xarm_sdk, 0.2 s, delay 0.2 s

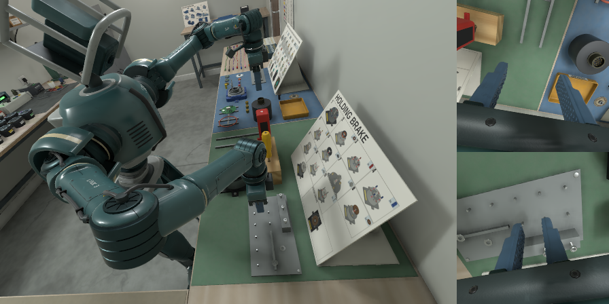R 449 -137 83, 0 1 -100, -12 99 1, 24. L 445 282 265, 0 0 -100, -12 99 0, 62. Base. Camera 526 -527 637, -24 73 -64, 97 14 -20
right.set_servo_cartesian([449.0, -137.3, 82.8, 179.7, 0.1, -173.4])
right.set_gripper_position(182)
left.set_servo_cartesian([444.8, 282.4, 264.8, -179.9, 0.0, -173.0])
left.set_gripper_position(482)
base.move(0.0, 0.0, 0.0)

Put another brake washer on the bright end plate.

right.set_servo_cartesian([494.7, -210.4, 74.1, 179.9, 0.1, -173.4])
left.set_servo_cartesian([444.9, 282.3, 264.7, -179.9, 0.0, -173.0])
